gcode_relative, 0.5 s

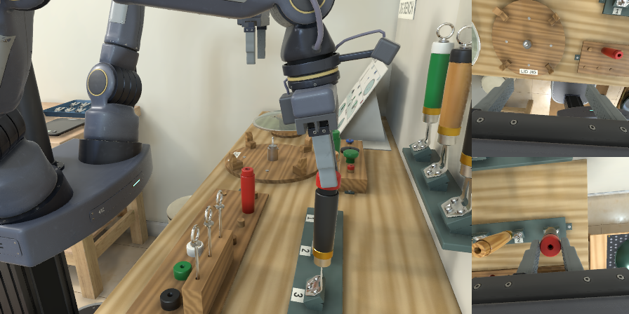R 632 -177 221, 21 0 -98, 0 -100 0, 32. L 428 294 321, 0 0 -100, 0 -100 0, 110. Base. Camera 637 -640 421, -26 89 -37, 96 27 -3

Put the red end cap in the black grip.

T1 G91 G1 X-1.0 Y-0.5 Z-10.1 A0.0 B0.0 C0.0 S0.3
